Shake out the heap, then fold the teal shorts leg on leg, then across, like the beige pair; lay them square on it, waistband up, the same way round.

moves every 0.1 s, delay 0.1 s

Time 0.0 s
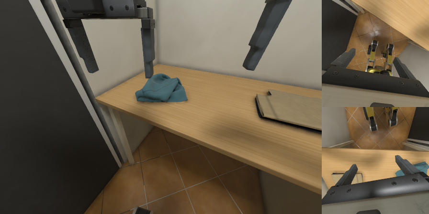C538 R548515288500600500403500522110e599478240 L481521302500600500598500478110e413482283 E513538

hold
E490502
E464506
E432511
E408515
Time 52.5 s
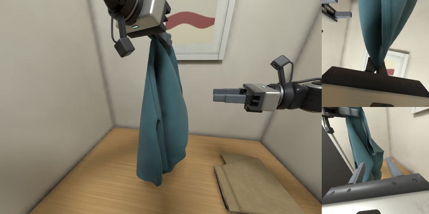C523 R542526333409509540540500592060e624521246 L506490341557537574421500561007e414478262 E509523

R500500500500501500500
hold
R500500500
hold
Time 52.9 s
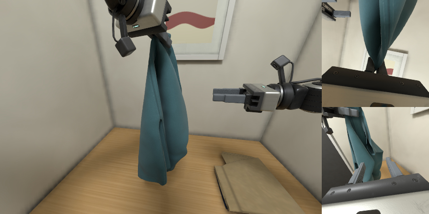C523 R542526333409509541541500591060e624521245 L506490341556537574420500560007e415477261 E509523

hold
hold
hold
hold
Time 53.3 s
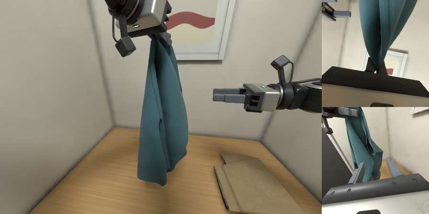C523 R542526333409509541541500591060e624521246 L506490341556537574420500560007e415477261 E509523

hold
hold
hold
hold
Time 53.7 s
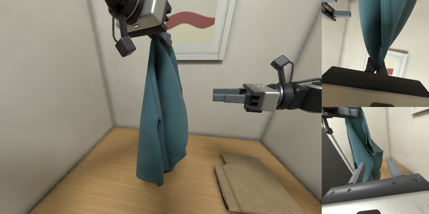C523 R542526333409509541541500591060e624521246 L506490341556537574420500560007e415477261 E509523

hold
hold
hold
hold
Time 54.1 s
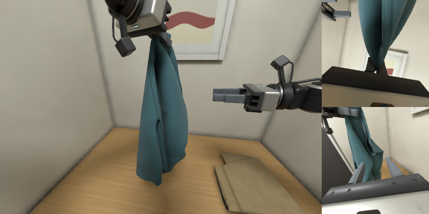C523 R542526333409509541541500591060e624521246 L506490341556537574420500560007e415477261 E509523

hold
hold
hold
hold
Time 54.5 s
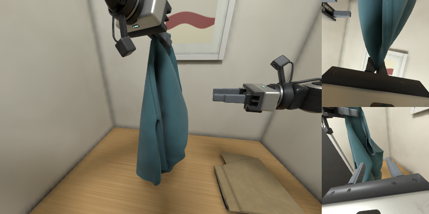C523 R542526333409509541541500591060e624521246 L506490341556537574420500560007e415477261 E509523

R495500500500501501500
R489499500501503501497
R483499501501505502500
R478499502501506502500
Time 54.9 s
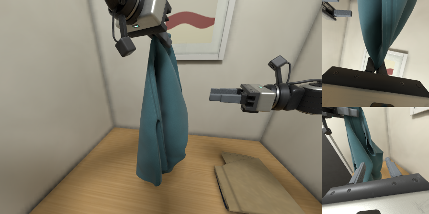C523 R540525333410508543543500590057e624521246 L506490341556537574420500560007e415477261 E509523

R475499504501505502500
R473499505501505502500
R472499505
R473499505500502501500
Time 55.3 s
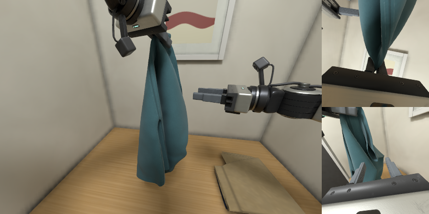C523 R529525335413504550550500587057e622522251 L506490341556537574420500560007e415477261 E509523

R474500509
R474500512
R477500514
R480500514
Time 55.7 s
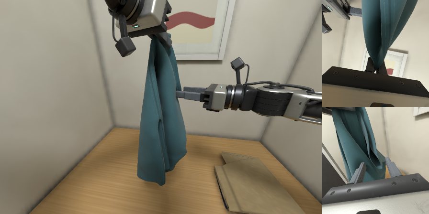C523 R516525339414504551551500586057e617522261 L506490341556537574420500560007e415477261 E509523

R485500512
R490500509
R495499504
hold
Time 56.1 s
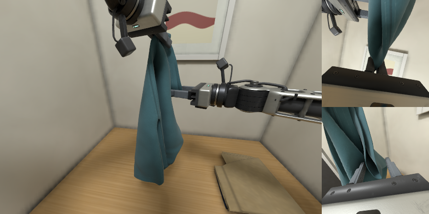C523 R510525344414503551551500586057e611522268 L506490341556537574420500560007e415477261 E509523

hold
hold
hold
hold
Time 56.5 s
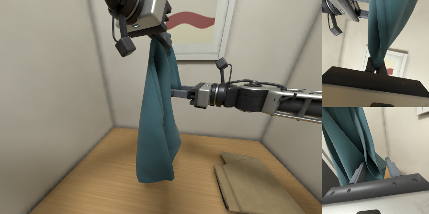C523 R510525344414503551552500586057e611522268 L506490341556537574420500560007e415477261 E509523

hold
hold
hold
hold
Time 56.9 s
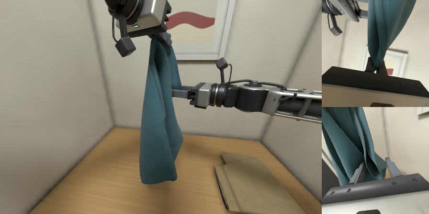C523 R510525344414503551552500586057e611522268 L506490341556537574420500560007e415477261 E509523

hold
hold
hold
hold
